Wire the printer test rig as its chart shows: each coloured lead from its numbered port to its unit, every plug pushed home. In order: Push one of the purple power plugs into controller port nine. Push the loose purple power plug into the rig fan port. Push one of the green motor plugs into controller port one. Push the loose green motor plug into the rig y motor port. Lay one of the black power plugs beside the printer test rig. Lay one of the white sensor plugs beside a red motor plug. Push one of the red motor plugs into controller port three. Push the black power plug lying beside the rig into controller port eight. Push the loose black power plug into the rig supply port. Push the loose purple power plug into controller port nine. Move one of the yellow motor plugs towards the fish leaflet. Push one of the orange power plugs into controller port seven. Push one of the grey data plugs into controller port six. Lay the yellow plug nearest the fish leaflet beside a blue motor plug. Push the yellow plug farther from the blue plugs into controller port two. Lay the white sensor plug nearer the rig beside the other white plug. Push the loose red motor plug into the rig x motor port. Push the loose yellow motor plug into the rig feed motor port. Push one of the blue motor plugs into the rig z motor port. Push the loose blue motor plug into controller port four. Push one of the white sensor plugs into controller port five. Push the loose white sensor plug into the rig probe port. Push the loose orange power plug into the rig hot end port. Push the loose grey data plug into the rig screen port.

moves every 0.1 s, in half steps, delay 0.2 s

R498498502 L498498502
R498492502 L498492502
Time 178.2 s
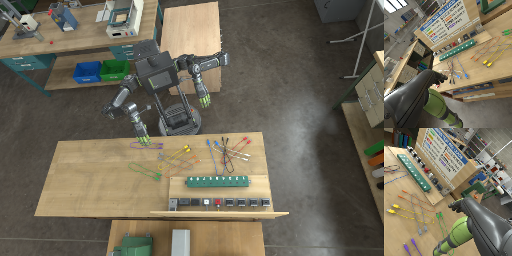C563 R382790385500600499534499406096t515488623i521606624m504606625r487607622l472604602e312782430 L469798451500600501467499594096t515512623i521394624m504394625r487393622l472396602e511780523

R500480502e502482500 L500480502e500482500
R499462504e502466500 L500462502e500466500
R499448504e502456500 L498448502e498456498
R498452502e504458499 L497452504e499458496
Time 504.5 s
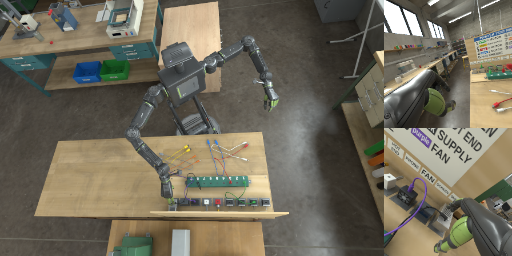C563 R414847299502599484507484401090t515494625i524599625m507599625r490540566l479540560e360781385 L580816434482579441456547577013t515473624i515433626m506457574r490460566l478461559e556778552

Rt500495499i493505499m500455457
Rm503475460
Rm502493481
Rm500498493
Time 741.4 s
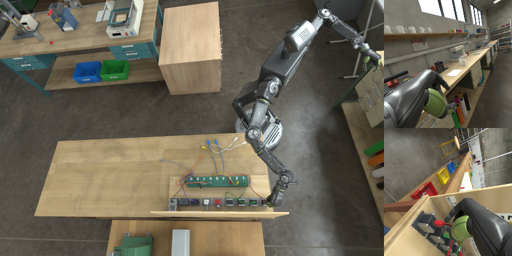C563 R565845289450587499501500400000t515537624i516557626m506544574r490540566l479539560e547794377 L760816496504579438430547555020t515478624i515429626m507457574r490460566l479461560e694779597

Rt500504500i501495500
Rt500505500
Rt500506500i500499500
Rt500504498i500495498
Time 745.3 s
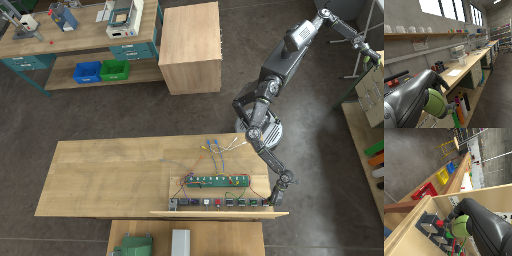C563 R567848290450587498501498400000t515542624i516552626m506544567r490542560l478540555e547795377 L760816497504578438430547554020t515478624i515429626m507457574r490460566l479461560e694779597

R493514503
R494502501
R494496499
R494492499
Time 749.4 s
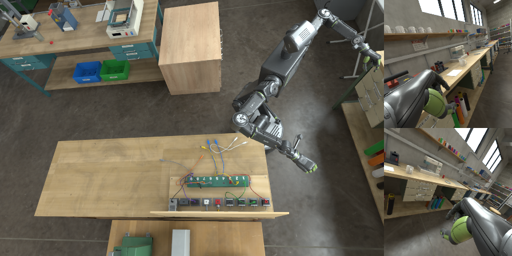C563 R630818335548588493563460434012t515527625i515566625m506544574r490541566l479539559e526769388 L760816496504579438430547555020t515478624i515429626m507457574r490460566l479461560e694779597

R542488535506478483500
R544486536505482487500
R533492527504488493500
R513494515501494496500
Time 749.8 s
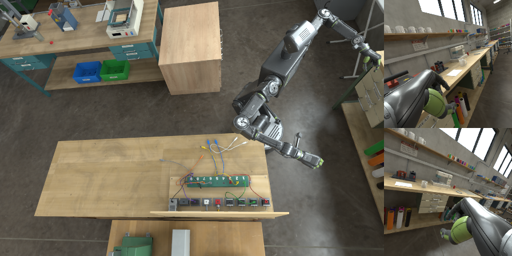C563 R640816343559580506568454443012t515527625i515566625m506544574r490541566l479539559e529776386 L760815496504579438430547555020t515478624i515429626m507457574r490460566l479461560e694779597

hold
R498498502
hold
B497497498
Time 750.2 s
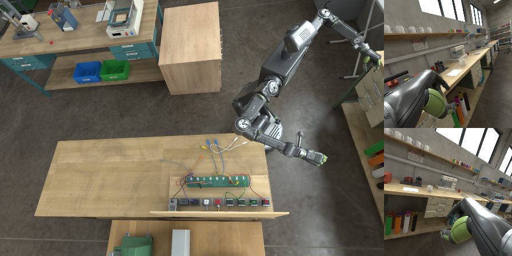C563 R643815346561579509569453445012t515527625i515566625m506544574r490541566l479539559e529776385 L760816496504579438430547555020t515478624i515429626m507457574r490460566l479461560e694779597

B490489491
B480479483
B470469475
B463462470
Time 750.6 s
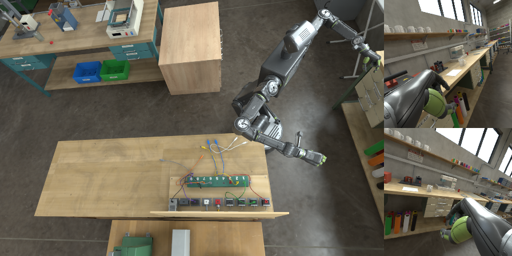C563 R639815345561579508569453444012t515527625i515566625m506544574r490541566l479539559e520776386 L758817493503578438431546556020t515478624i515429626m507457574r490460566l479461560e690779594

B459458467
B458457467
B461460468
B467466472
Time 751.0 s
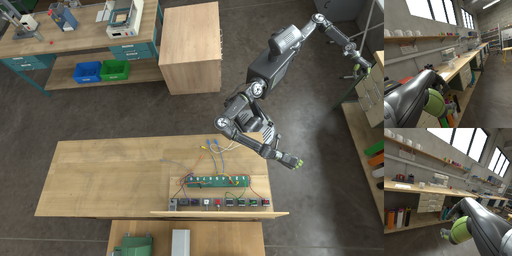C563 R605815340562579504564453439012t515527625i515566625m506544574r490541566l479539559e495776391 L735815479499579438436547561020t515478624i515429626m507457574r490460566l479461560e679779586

B475474479
B484483487
B493492494
B495491494
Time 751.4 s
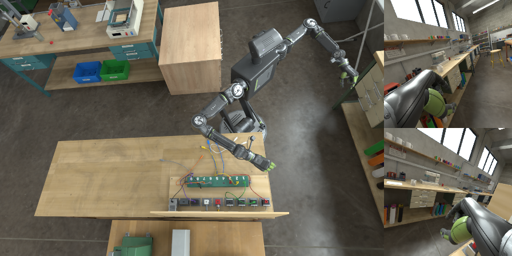C563 R570815338562578499558453434012t515527625i515566625m506544574r490541566l479539559e466777397 L711815465494579439441547566020t515478624i515429626m507457574r490460566l479461560e666779576

B489482488
B481469480
B474459473
B470452469
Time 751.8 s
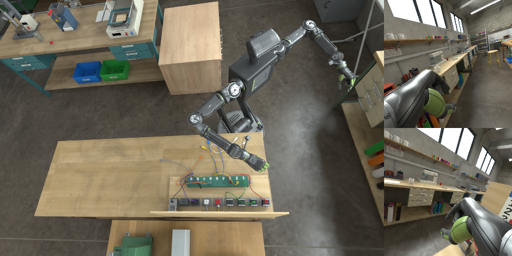C563 R560815337561579497557454432012t515527625i515566625m506544574r490541566l479539559e451777400 L706817459490578439443546568020t515478624i515429626m507457574r490460566l479461560e658779571

B468449467
B469450468
B472455471
B477464476
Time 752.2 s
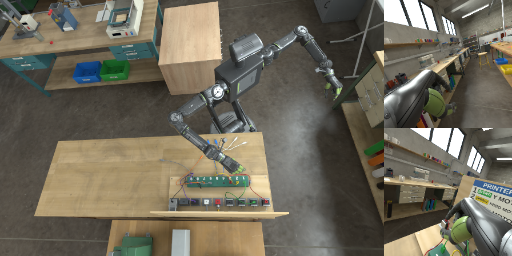C563 R523815334561579491550453428012t515527625i515566625m506544574r490541566l479539559e426776405 L678815445487579440449547572020t515478624i515429626m507457574r490460566l479461560e645779561

B484475483
B492487491
hold
hold
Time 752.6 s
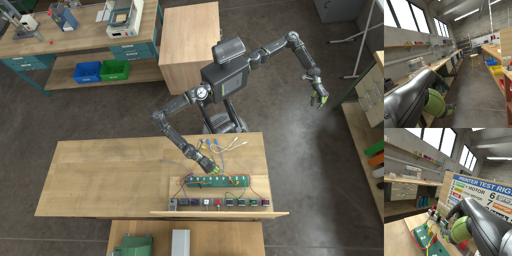C563 R492815334561578487545453424012t515527625i515566625m506544574r490541566l479539559e401777412 L655815433482579441455547576020t515478624i515429626m507457574r490460566l479461560e631779551

hold
hold
hold
hold
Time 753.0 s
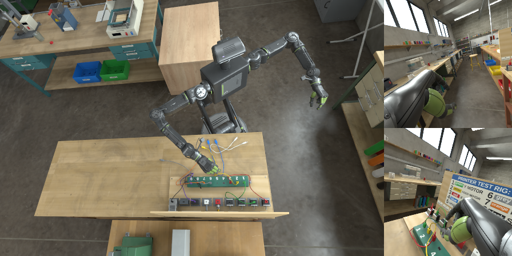C563 R493815334560579487545453424012t515527625i515566625m506544574r490541566l479539559e400777412 L656816432481579441455546576020t515478624i515429626m507457574r490460566l479461560e630779550

hold
hold
hold
R501498523
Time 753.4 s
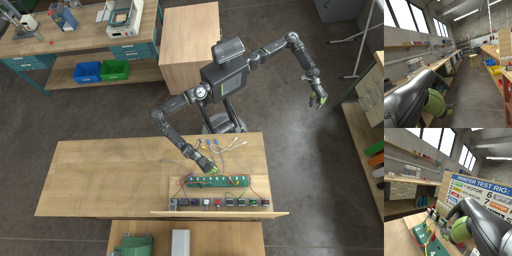C563 R491815334560579487545453424012t515527625i515566625m506544574r490541566l479539559e400777412 L654815432482579441455547576020t515478624i515429626m507457574r490460566l479461560e630779550

R499498545
R498498557
R498496557
R501498537
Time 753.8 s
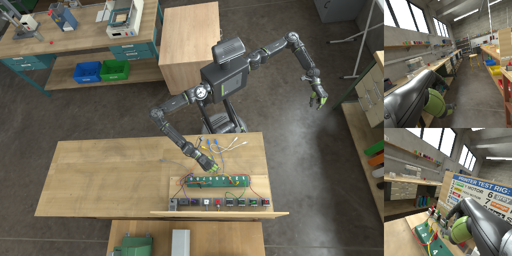C563 R492816340560579487545453424012t515527625i515566625m506544574r490541566l479539559e398772416 L655816432482579441455547576020t515478624i515429626m507457574r490460566l479461560e630779550

hold
hold
hold
hold
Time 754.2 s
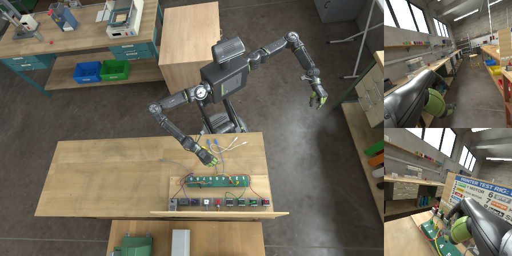C563 R492815346560579486545453424012t515527625i515566625m506544574r490541566l479539559e397769418 L655816432482579441455547576020t515478624i515429626m507457574r490460566l479461560e630779550

hold
R498498502
R496498501
hold
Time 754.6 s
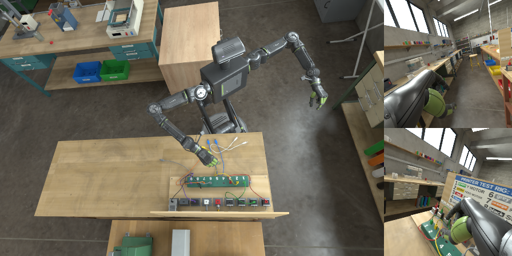C563 R492816346560579487545453424012t515527625i515566625m506544574r490541566l479539559e397770418 L655816432482579441455547576020t515478624i515429626m507457574r490460566l479461560e630779550

hold
hold
R500498500
R504498501500498500500
R509498504500496500500
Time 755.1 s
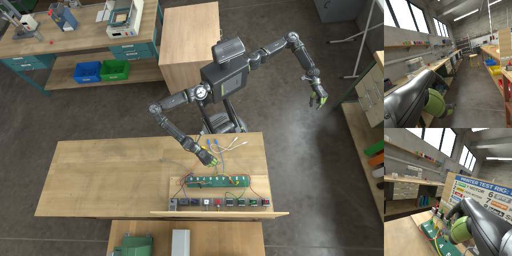C563 R491815346560579487545453424012t515527625i515566625m506544574r490541566l479539559e397770418 L655816432482579441455547576020t515478624i515429626m507457574r490460566l479461560e630779550

R517498508500494500500
R525496509500492502500
R530496512500490502500
R534496513500488500500
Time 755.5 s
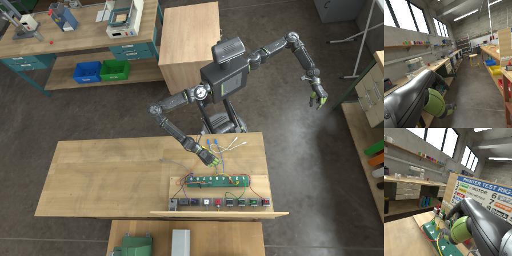C563 R495815347560579489548453426012t515527625i515566625m506544574r490541566l479539559e398771416 L655816432482579441455547576020t515478624i515429626m507457574r490460566l479461560e630779550

R538494516498486500500e512516480
R539494516498486500500e514516480
R539496518500486500500e512524480
R537496518500486498500
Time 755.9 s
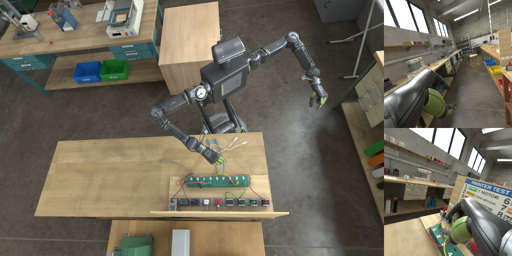C563 R502815350561579494555453431012t515527625i515566625m506544574r490541566l479539559e399773413 L655815432482579441455547576020t515478624i515429626m507457574r490460566l479461560e630779550

R533494517498488498500
R528494514499492496500
R520494510501494496500e508542493 Le500498500
R511494506e504554501
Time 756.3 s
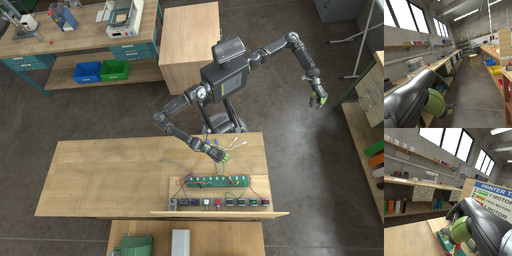C563 R510814354562578500560452437012t515527625i515566625m506544574r490541566l479539559e402780409 L655816432482579441455547576020t515478624i515429626m507457574r490460566l479461560e630779550

R500496502501500496500e502554509 Le502498498
R489494496499504496500e497548516
R481500492500508498500e496544518
R474496488500510498500e494534521
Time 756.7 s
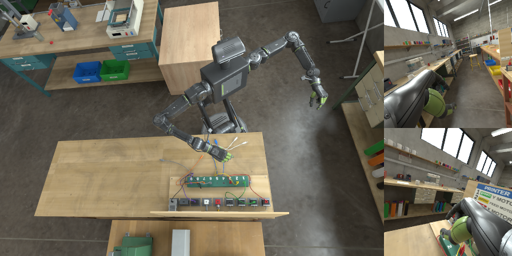C563 R511814354564577500560451436012t515527625i515566625m506544574r490541566l479539559e402791410 L655816432482579441455547576020t515478624i515429626m507457574r490460566l479461560e630779550

R466500487500510500500e493534525
R460502486500512502500e492530527 Le500506502
R456502485500514502500e490524529
R456504487502514502500e490520529
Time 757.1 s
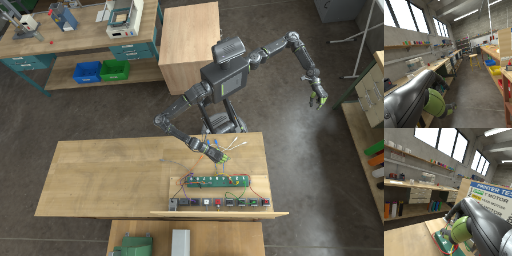C563 R505814351564577495554451432012t515527625i515566625m506544574r490541566l479539559e401798415 L655816432481579441455547576020t515478624i515429626m507457574r490460566l479461560e630779550

R458502487502514502500e493514525
R462502488502512502500e494512521
R465502491500510502500e494508519
R473502494500508502500e495504515
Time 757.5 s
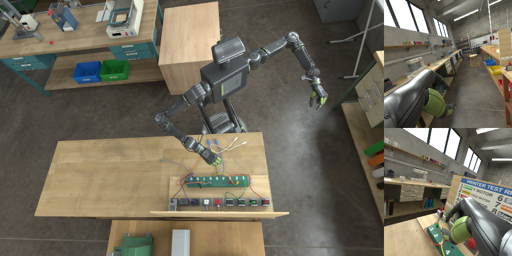C563 R496815347562578490548452426012t515527625i515566625m506544574r490541566l479539559e399802421 L655816432482579441455547576020t515478624i515429626m507457574r490460566l479461560e630779550

R480500496500506502500
hold
hold
hold
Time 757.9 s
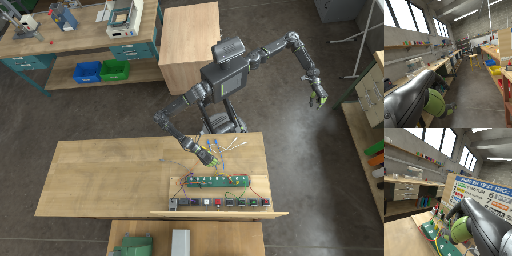C563 R491815346561578487545453424012t515527625i515566625m506544574r490541566l479539559e398803423 L655816432482579441455547576020t515478624i515429626m507457574r490460566l479461560e630779550

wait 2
R498498502 B493503496
B480508487
B466514478
B456518472
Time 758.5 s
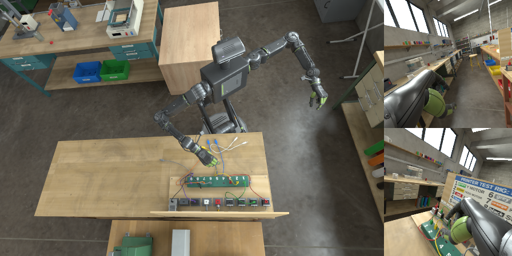C563 R491816346560579487545453424012t515527625i515566625m506544574r490541566l479539559e398803424 L655816432481579441455546576020t515478624i515429626m507457574r490460566l479461560e630779551

B453520471
B458518474
B470513481
B485506490
